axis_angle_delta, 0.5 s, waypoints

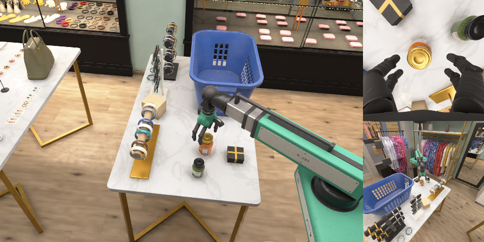R 511 -347 128, 0 0 -100, 60 80 0, 96, tips 18 -56 147, 18 56 147, -18 56 147, -18 -56 147. Camera 560 616 1135, 5 -72 -69, -99 -10 3

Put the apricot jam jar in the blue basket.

position: -1.0 -0.5 0.0; thumb: 0.0 0.0 0.0; index: 0.0 0.0 0.0; middle: 0.0 0.0 0.0; ring: 0.0 0.0 0.0
